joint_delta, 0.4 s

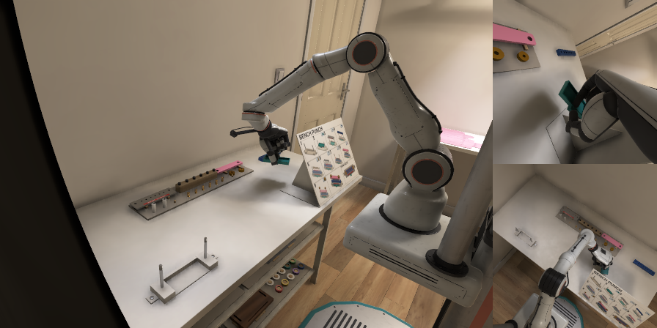R joints -10 33 97 -71 84 65, 595 -70 911, -38 -21 -90, 44 -90 2, 2, tips 25 47 155, 26 78 157, 9 64 90, -14 61 80, -31 60 72. Torso joints 518. Base. Camera -16 913 1406, 57 -71 -41, -76 -64 7

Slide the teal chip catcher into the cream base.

R394453528505530469498t501507497i501493496m500501499r500500499l500500500 B500500500
